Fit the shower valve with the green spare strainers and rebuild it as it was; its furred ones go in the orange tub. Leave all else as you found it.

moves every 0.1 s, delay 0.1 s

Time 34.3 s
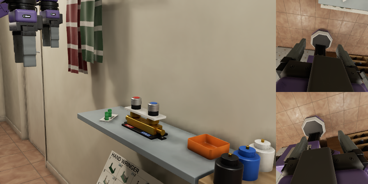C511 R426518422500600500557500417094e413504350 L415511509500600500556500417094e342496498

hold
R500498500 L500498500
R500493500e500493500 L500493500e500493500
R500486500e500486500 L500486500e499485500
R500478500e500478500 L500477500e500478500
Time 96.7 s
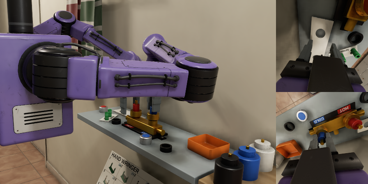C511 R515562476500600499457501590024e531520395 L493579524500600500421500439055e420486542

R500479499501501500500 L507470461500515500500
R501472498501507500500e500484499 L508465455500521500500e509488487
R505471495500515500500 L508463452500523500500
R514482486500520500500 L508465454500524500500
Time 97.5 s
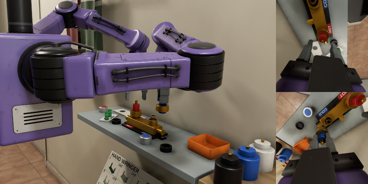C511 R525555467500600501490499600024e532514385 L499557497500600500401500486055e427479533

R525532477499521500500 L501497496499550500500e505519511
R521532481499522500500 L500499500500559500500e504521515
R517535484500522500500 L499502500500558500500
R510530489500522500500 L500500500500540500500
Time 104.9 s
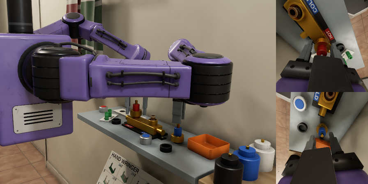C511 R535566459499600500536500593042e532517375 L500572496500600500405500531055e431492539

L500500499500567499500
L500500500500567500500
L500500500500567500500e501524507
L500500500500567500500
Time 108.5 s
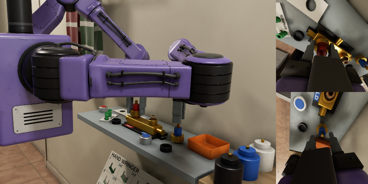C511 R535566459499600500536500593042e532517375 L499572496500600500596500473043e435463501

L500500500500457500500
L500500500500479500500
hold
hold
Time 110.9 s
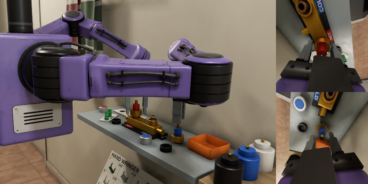C511 R535566459499600500536500593042e532517375 L499572496500600500401500511055e432491538

L500500500500566500500
L500501500500567500500
L500500500500567500500e499524510
L500500500500567500500
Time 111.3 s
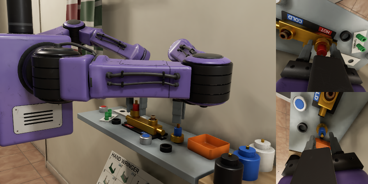C511 R535566459499600500536500593042e532518375 L499572496500600500441500580055e431499541

L500500500500567500500
L500500500499567500500e499521506
L500500500499567500500
L499500500500567500500e499523505
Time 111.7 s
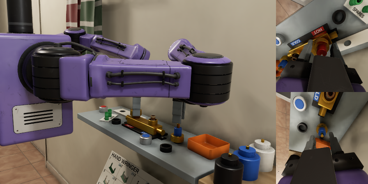C511 R535566459499600500536500593042e532518375 L500572496500600500520500598055e431507544

L500500500500559500500
L500500500500520500500
L500500500500476500460e500494499
L500500499500445500460
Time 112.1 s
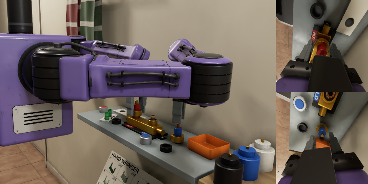C511 R535566459499600500536500593042e532518375 L499572496500600500566500575055e431510544

L500500499500435500460
L500500500500433500490e500477495
L500500500500433500490e500479495
L500500500500433500490
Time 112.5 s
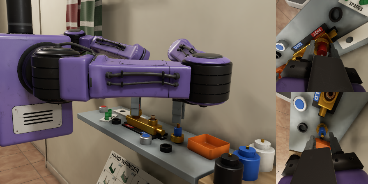C511 R535566459499600500536500593042e532517375 L499572496500600500494500600043e431502543

L500500500501433500500e500479493
L500500500501432500500
L500500500500432500500
L500500500500433500500e501476488
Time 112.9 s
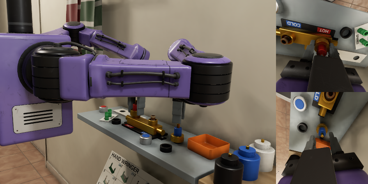C511 R535566459499600500536500593042e532517375 L499572496500600500422500562043e431494540

L500500500500433500500
L500500500500433500500e501478486
L500500500500433501500
L500500500500433501500e502478483
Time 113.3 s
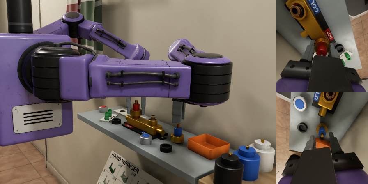C511 R535566459499600500536500593042e532518375 L499572496501600500401500484043e431486535

L500500500500433501500
L500500500500433501500e502477479
L500500500500433501500
L500500500500433501500e502478475
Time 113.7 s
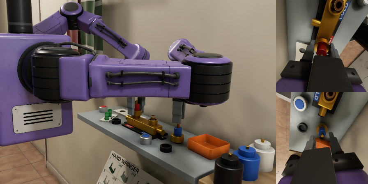C511 R535566459499600500536500593042e532517375 L499572496500600500445500416043e432477527

L500500500500433500500
L500500500500433500500e502480472
L500500500500433500500
L500500500500433500500
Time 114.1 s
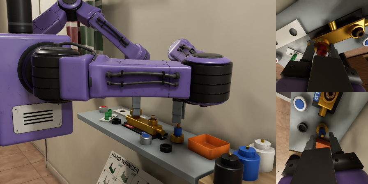C511 R535566459499600500536500593042e532517375 L499571496500600500526500403043e433469517

L500500500500434500500e502485467
L500500500500434500500
L500500500500433500500
L500500500500433500500e503490466
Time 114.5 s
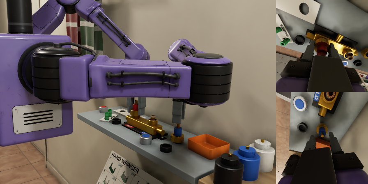C511 R535566459499600500536500593042e532518375 L499571496500600500589500453043e434464505

L500500500500437500500
L500500500500457500500
L500500500500478500500
hold
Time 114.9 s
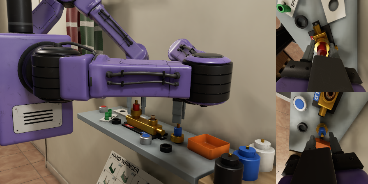C511 R535566459499600500536500593042e532517375 L499571496500600500598500520043e435462496

hold
hold
L500500500500524500512
L500500500500547500500
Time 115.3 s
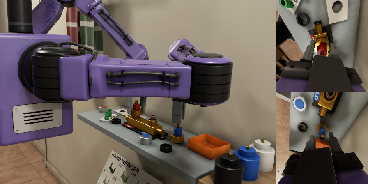C511 R535566459499600500536500593042e532517375 L499571496500600500598500521043e435462497

L500500500500564500500e498508534
L500500501500566500500
L500500501500567500500
L500500500500567500500e498515535
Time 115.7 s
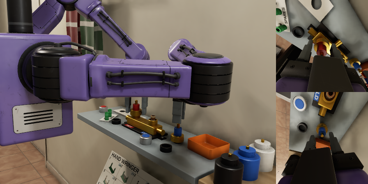C511 R535566459499600500536500593042e532517375 L499571496500600500586500449055e434465509

L500500500500567500500
L500500500500566500500
L500500500500566500500e498520532
L500500500500567500500
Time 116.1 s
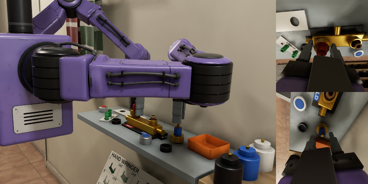C511 R535566459499600500536500593042e532517375 L499571496500600500520500402055e433471520

L500500500500567500500
L500500500500567500500e498524526
L500500500500566500500
L500500500500566500500
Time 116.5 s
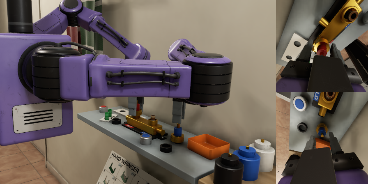C511 R535566459499600500536500593042e532517375 L499571496500600500441500420055e432480530

L500500500500567500500e499525520
L500500500500567500500
L499501500500567500500
L500501500500566500500e499525514
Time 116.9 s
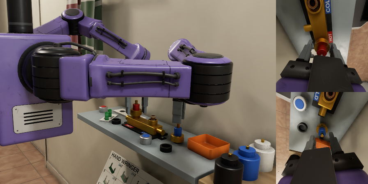C511 R535566459499600500536500593042e532517375 L500571496500600500401500490055e432488537

L500500499500567500500
L500500500499567500500
L500500500500567500500e499524511
L499500500500567500500
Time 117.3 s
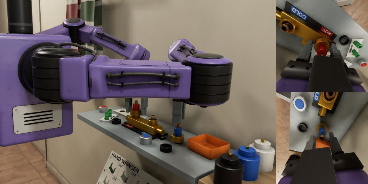C511 R535566459499600500536500593042e532518375 L499571496500600500425500567055e431497541

L500500500500567500500
L500500500500567500500e499522507
L500500500500566500500
L500500500500567500500e499524506
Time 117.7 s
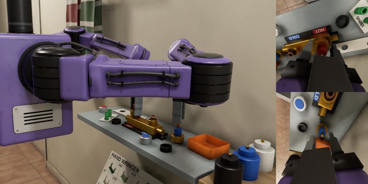C511 R535566459499600500536500593042e532518375 L499571496500600500499500600055e431505543

L500500500500567500500
L500500500499559500500
L500500500500520500500e500507501
L500500500500476500460
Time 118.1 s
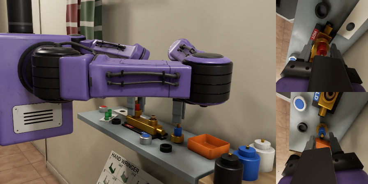C511 R535566459499600500536500593042e532517375 L499571496500600500569500572055e431511544

L500500500500445500460
L500500500500435500460e499479497
L500500500500433500490
L500500500500433500490e500480495
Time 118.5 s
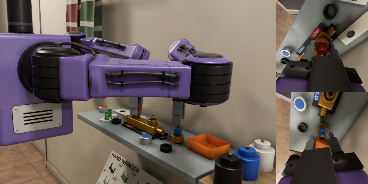C511 R535566459499600500536500593042e532517375 L499571496500600500515500599043e431505543

L500500500500433500490
L500500500500433500500e500479493
L500500500500433500500
L500500500500433500500e500478491
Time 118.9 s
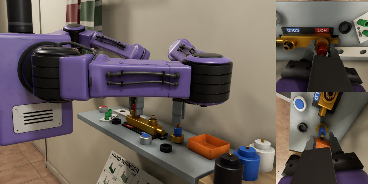C511 R535566459499600500536500593042e532517375 L499571496500600500437500577043e431497541

L500500500500433500500
L500500500500433500500e500477488
L500500500500433500500
L500500500500433500500e501477485
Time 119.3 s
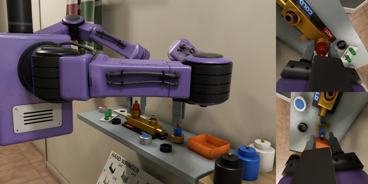C511 R535566459499600500536500593042e532518375 L499571496500600500400500505043e431488536

L500500500500433500500
L500500500500433500500e501477482
L500500500500433500500
L500500500500433500500e501477477
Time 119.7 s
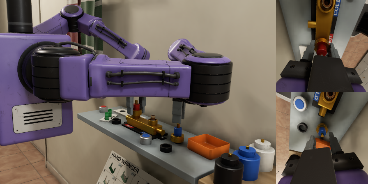C511 R535566459499600500536500593042e532517375 L499571496500600500429500430043e432479530

L500500500500433500500
L500500500500433500500e502479473
L500500500500433500500
L500500500500433500500
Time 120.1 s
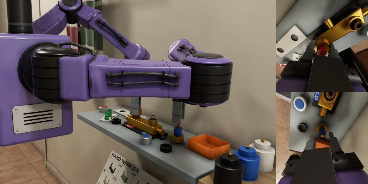C511 R535566459499600500536500593042e532518375 L499571496500600500504500400043e433471520

L500500500500433500500e503482469
L500500500500433500500
L500500500500433500500
L500500500500433500500
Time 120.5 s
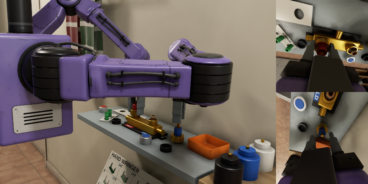C511 R535566459499600500536500593042e532517375 L499571496500600500577500436043e434465508

L500500500500433500500e502491466
L500500500500437500500
L500500500500456500500
hold
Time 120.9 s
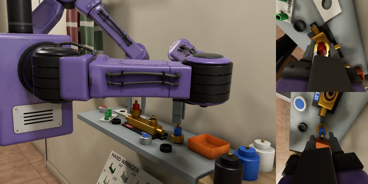C511 R535566459499600500536500593042e532517375 L499571496500600500599500512043e435462497

hold
hold
L500500500500523500512
L500500500500546500500
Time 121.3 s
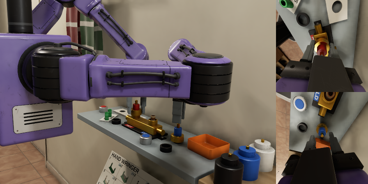C511 R535566459499600500536500593042e532517375 L499571496500600500598500521043e435462497

L500500500500563500500e498508535
L500500501500567500500
L500500501500567500500
L500500501500567500500e498515535
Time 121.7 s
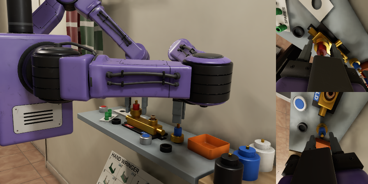C511 R535566459499600500536500593042e532517375 L499571496500600500586500449055e434465509

L500500500500567500500
L500500500500567500500e498520534
L500500500500566500500
L500500500500566500500
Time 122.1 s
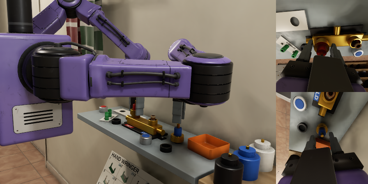C511 R535566459499600500536500593042e532517375 L499571496500600500519500402055e433472521

L500500500500566500500e498523527
L500500500500567500500
L500500500500567500500
L500500500500567500500e499525522
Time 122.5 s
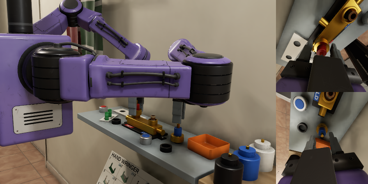C511 R535566459499600500536500593042e532518375 L499571496500600500441500419055e432480530

L500500500500567500500
L500500500500567500500
L500500500500566500500e499524516
L500500500500566500500
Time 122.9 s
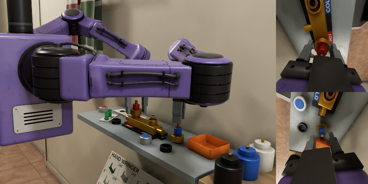C511 R535566459499600500536500593042e532517375 L500571496500600500401500490055e431489537

L499500500500567500500
L500500500500567500500e499524511
L500500500500567500500
L500500500499567500500
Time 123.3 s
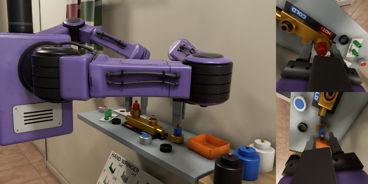C511 R535566459499600500536500593042e532518375 L499571496500600500425500566055e431497541

L500500500499567500500e500525508
L500500499500567500500
L500500500500566500500
L500500500500567499500e499521505
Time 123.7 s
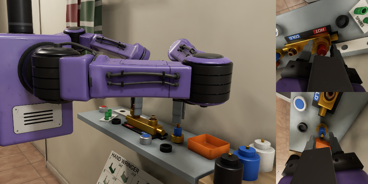C511 R535566459499600500536500593042e532517375 L499571496500600500499500600055e431505543

L499500500500567500500
L499501500500559500500e499522504
L500500500500521500500
L500500500500476500460
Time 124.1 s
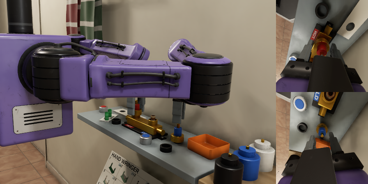C511 R535566459499600500536500593042e532517375 L499571496500600500569500572055e431512544

L500500500500445500460e500481497
L500500500500434500460
L500500500500433500490e500480496
L500500500500433500490
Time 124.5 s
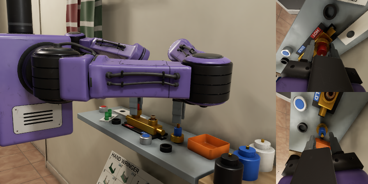C511 R535566459499600500536500593042e532518375 L499571496500600500514500599044e431505543

L500500500500433500490e500479494
L500500500500433500500
L500500500500433500500e500479492
L500500500500433500500
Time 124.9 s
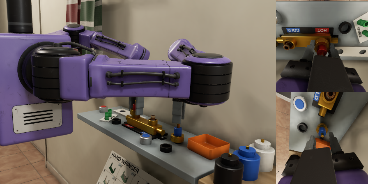C511 R535566459499600500536500593042e532518375 L499571496500600500436500577044e431497541

L500500500500433500500e500478490
L500500500500433500500
L500499500500433500500e501477487
L500499500500433500500
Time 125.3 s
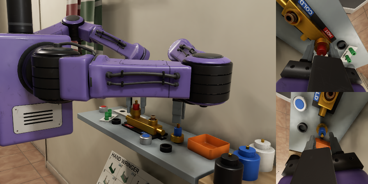C511 R535566459499600500536500593042e532517375 L499571496500600500400500505044e431488537

L500499500500433500500e501476483
L500498500500433500500
L500498500500433500500e500476480
L500498500500433500500
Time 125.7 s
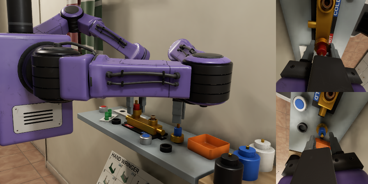C511 R535566459499600500536500593042e532517375 L499571496500600500429500429044e432479530

L500497500500433500500
L500497500500433500500e501478474
L500496500500433500500
L500496500500433500500
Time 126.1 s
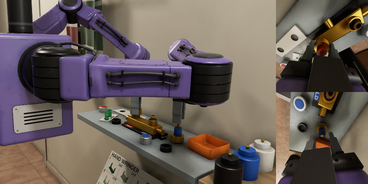C511 R535566459499600500536500593042e532517375 L499571496500600500505500400044e432471521

L500496500500433500500
L500496500500433500500e500483468
L500496500500433500500e500485469
L500497500500433500500e501487468
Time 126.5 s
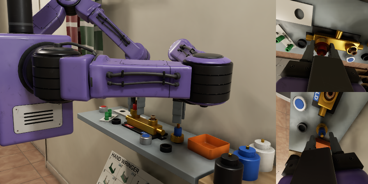C511 R535566459499600500536500593042e532517375 L499570496500600500577500436044e433465509

L500499500500433500500
L500500500500437500500
L500499500500457500500
L499499500500479500500
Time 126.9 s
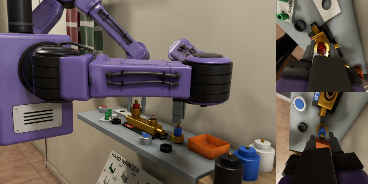C511 R535566459499600500536500593042e532517375 L500570496500600500599500512044e435462497

hold
L499500500
hold
hold
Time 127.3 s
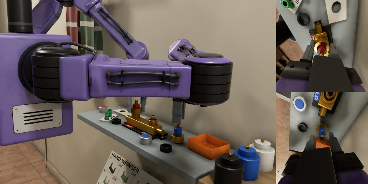C511 R535566459499600500536500593042e532517375 L499570496500600500598500522044e435461496

L500502500
L500504500
hold
L500502500500500500512
L500500500
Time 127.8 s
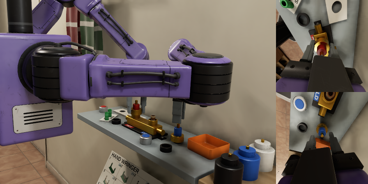C511 R535566459499600500536500593042e532517375 L499571496500600500598500522044e435462497

hold
hold
L500498500
L500490500
L500482500
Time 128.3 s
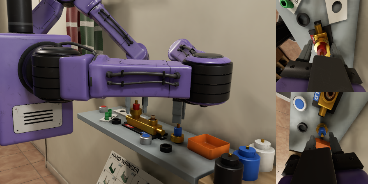C511 R535566459499600500536500593042e532517375 L499571496500600500598500522056e435461496

L500484500
L500491500
hold
hold
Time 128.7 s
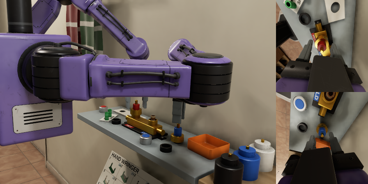C511 R535566459499600500536500593042e532517375 L499566496500600500598500522056e433460496

L500500500500500500460
L500500500500500500460
L499500500500500500460
L500500500500500500490
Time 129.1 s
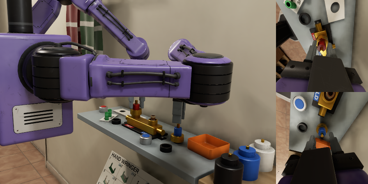C511 R535566459499600500536500593042e532517375 L499566496500600500598500522025e433460496

L500499500500500500490
L500496500500500500490
L500493500e496498504
L500491500
L500492500
